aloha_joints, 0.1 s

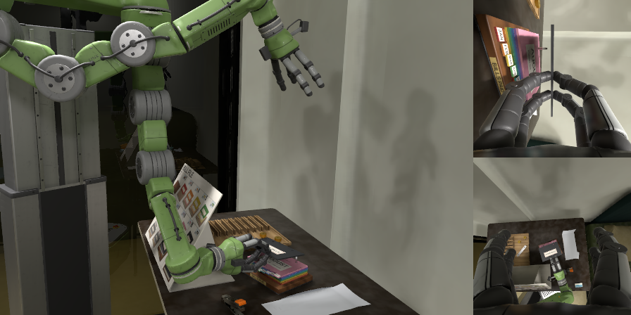R joints -56 58 47 16 151 107 -127, 465 405 563, 23 50 -83, 87 -48 -5, 126, tips 18 -74 147, 18 74 147, -18 74 147, -18 -74 147. L joints -20 6 -4 56 63 116 84, 407 344 101, 17 98 -13, 2 12 99, 0, tips 18 6 146, 18 -7 146, -18 -6 146, -18 7 146. Torso joints 812. Base. Camera 1063 -484 578, -66 72 -20, 73 68 2
[-0.341, 0.104, -0.064, 0.978, 1.093, 2.023, 1.467, 0.00, 0.018, 0.006, 0.146, 0.018, -0.007, 0.146, -0.018, -0.006, 0.146, -0.018, 0.007, 0.146, -0.972, 1.005, 0.827, 0.286, 2.639, 1.865, -2.218, 1.00, 0.018, -0.074, 0.147, 0.018, 0.074, 0.147, -0.018, 0.074, 0.147, -0.018, -0.074, 0.147, 0.812, 0.000, 0.000, 0.000]

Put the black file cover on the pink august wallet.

[-0.342, 0.121, -0.077, 0.947, 1.102, 2.015, 1.497, 0.00, 0.018, -0.018, 0.131, 0.018, 0.027, 0.123, -0.018, 0.030, 0.121, -0.018, -0.027, 0.123, -0.973, 1.004, 0.828, 0.287, 2.639, 1.866, -2.218, 1.00, 0.018, -0.074, 0.147, 0.018, 0.074, 0.147, -0.018, 0.074, 0.147, -0.018, -0.074, 0.147, 0.812, 0.000, 0.000, 0.000]
